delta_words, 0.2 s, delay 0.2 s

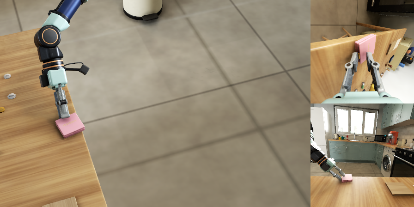R -291 1150 1072, 20 70 -69, 37 -71 -60, 22. Base. Camera 1938, -1 72 69, 100 1 0

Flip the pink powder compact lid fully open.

R right 4 up 21 near 5 tipaway 0 B500500500
